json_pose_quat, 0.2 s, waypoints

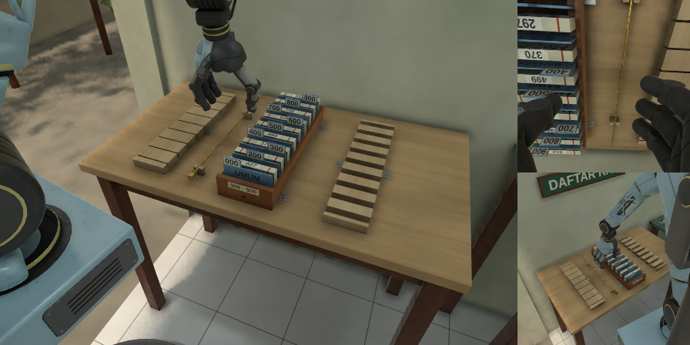R 633 44 169, 16 2 -99, -14 99 0, 90, tips 0 -63 176, 30 51 178, 0 50 178, -30 50 178. Base. Camera -18 -456 613, 65 41 -64, 52 -85 -2
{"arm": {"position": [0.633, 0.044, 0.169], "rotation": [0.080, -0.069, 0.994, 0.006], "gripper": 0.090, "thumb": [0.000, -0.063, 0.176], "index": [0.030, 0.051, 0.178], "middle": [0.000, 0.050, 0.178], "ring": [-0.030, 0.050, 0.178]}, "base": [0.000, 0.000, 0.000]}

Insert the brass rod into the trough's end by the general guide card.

{"arm": {"position": [0.666, 0.079, 0.150], "rotation": [0.100, -0.067, 0.993, 0.008], "gripper": 0.072, "thumb": [0.000, -0.053, 0.176], "index": [0.030, 0.039, 0.178], "middle": [0.000, 0.039, 0.178], "ring": [-0.030, 0.038, 0.178]}}
